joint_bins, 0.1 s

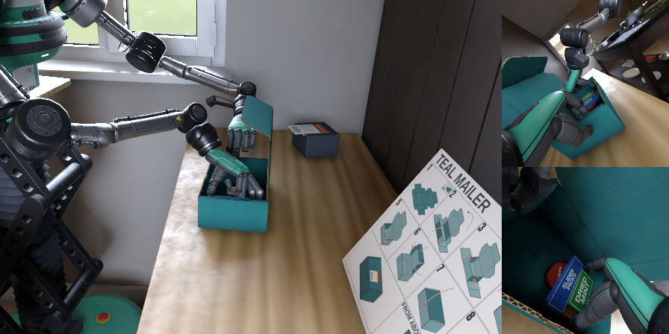R joints 41 13 -63 76 0 -76 47, 537 -64 879, 2 -34 -94, 100 6 0, 96, tips 15 -12 123, 24 106 124, 6 106 125, -10 41 66, -22 39 60. L joints 40 28 -42 54 111 -71 -95, 510 120 906, 3 -44 -90, -5 90 -44, 6, tips 16 -35 124, 24 -56 125, 6 -57 125, -10 -43 56, -22 -42 51. Torso joints 394. Base. Camera 678 -978 1419, -10 90 -43, 99 13 5

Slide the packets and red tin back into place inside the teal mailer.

127 128 128 128 127 128 129 255 128 128 128 128 128 128 128 128 128 128 128 128 128 128 128 128 128 128 128 128 128 128 0 128 128 128 128 128 128 128 128 128 128 128 128 128 128 128 128 128 128 128
